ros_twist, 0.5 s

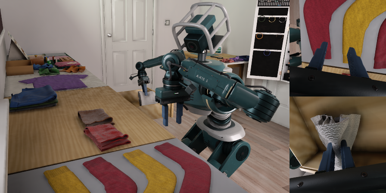R 65 -608 777, -1 44 -90, -1 -90 -44, 13. L 360 327 980, -1 2 -100, 100 0 -1, 41. Base. Camera 777 1071 1337, -37 -88 -30, -92 38 1

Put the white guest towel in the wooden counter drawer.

right_twist: {linear: {x: 0.001, y: -0.056, z: -0.044}, angular: {x: -0.15, y: 0.00, z: 0.00}}
right_gripper: {position: 0.008}
left_twist: {linear: {x: 0.000, y: 0.000, z: 0.000}, angular: {x: 0.00, y: 0.00, z: 0.00}}
left_gripper: {position: 0.041}
cmd_vel: {linear: {x: 0.000, y: 0.000}, angular: {z: 0.000}}
